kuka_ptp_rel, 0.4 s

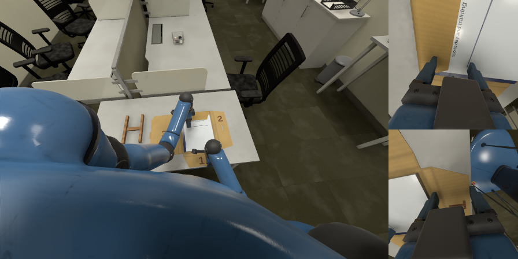R joints -43 -4 107 0 -101 107, 322 13 13, 2 2 -100, -90 -44 -3, 77. L joints 2 16 85 1 -103 -65, 526 225 30, -3 -2 -100, -89 -44 4, 76. Torso joints 652. Base. Camera 88 21 809, 44 16 -88, 34 -94 0

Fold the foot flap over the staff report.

R: PTP_REL {A1 -0.20, A2 -0.20, A3 1.13, A4 -0.18, A5 -0.90, A6 0.12}
R: GRIP(76.0)
L: PTP_REL {A1 0.01, A2 -0.03, A3 0.06, A4 0.00, A5 -0.02, A6 -0.01}
L: GRIP(76.0)
